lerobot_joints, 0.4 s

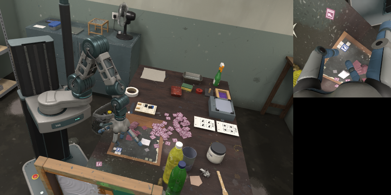R joints -69 51 18 135 0 24 -104, 392 245 95, 4 1 -100, -54 84 -1, 34, tips 0 -27 158, 124 0 138, 0 26 157, -124 0 138. Torso joints 589. Camera 1109 -253 1006, -61 56 -57, 61 78 12
{"j1.pos": -69.3, "j2.pos": 51.2, "j3.pos": 17.7, "j4.pos": 135.4, "j5.pos": 0.0, "j6.pos": 24.3, "j7.pos": -104.4, "grip.pos": 21, "thumb_x.pos": 0.0, "thumb_y.pos": -26.5, "thumb_z.pos": 157.7, "index_x.pos": 124.4, "index_y.pos": 0.0, "index_z.pos": 137.8, "middle_x.pos": 0.0, "middle_y.pos": 26.5, "middle_z.pos": 157.1, "ring_x.pos": -124.1, "ring_y.pos": 0.0, "ring_z.pos": 138.1, "t1.pos": 588.5}

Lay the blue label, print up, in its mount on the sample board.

{"j1.pos": -71.4, "j2.pos": 50.0, "j3.pos": 31.6, "j4.pos": 129.2, "j5.pos": 0.2, "j6.pos": 19.0, "j7.pos": -109.3, "grip.pos": 21, "thumb_x.pos": 0.0, "thumb_y.pos": -26.7, "thumb_z.pos": 157.7, "index_x.pos": 124.5, "index_y.pos": 0.0, "index_z.pos": 137.9, "middle_x.pos": 0.0, "middle_y.pos": 26.9, "middle_z.pos": 157.2, "ring_x.pos": -124.3, "ring_y.pos": 0.0, "ring_z.pos": 138.4, "t1.pos": 589.0}
